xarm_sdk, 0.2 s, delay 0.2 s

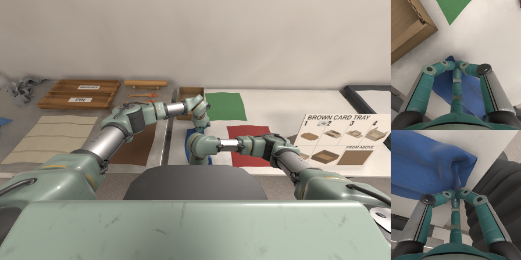R 309 -16 829, 0 0 -100, -100 4 0, 1, tips 0 -10 147, 7 4 147, -7 4 147. L 539 -42 834, 14 -14 -98, -8 -99 13, 0, tips 0 8 145, 6 -6 145, -5 0 142. Base. Head 0 57. Camera 97 0 1494, 54 0 -84, 0 -100 0
right.set_servo_cartesian([308.8, -16.4, 829.3, -180.0, 0.0, -92.6])
right.set_gripper_position(9)
right.move_thumb(0.0, -10.0, 146.7)
right.move_index(6.8, 4.2, 147.3)
right.move_middle(-7.2, 3.7, 147.4)
left.set_servo_cartesian([538.8, -41.7, 834.3, 172.7, -8.6, -3.4])
left.set_gripper_position(0)
left.move_thumb(0.0, 7.9, 144.6)
left.move_index(6.1, -6.1, 144.8)
left.move_middle(-5.4, 0.3, 141.8)
base.move(0.0, 0.0, 0.0)
head.move(-0.1, 56.9)

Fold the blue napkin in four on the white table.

right.set_servo_cartesian([327.9, -21.0, 868.4, -180.0, 0.0, -92.8])
right.set_gripper_position(29)
right.move_thumb(0.0, 4.6, 139.1)
right.move_index(-11.6, -7.0, 134.7)
right.move_middle(11.4, -6.7, 134.8)
left.set_servo_cartesian([538.4, -42.0, 834.3, 172.7, -8.6, -3.4])
left.set_gripper_position(159)
left.move_thumb(0.0, -14.9, 128.7)
left.move_index(-22.2, 13.3, 117.8)
left.move_middle(20.3, 11.8, 120.3)
base.move(-0.1, 0.0, 0.0)
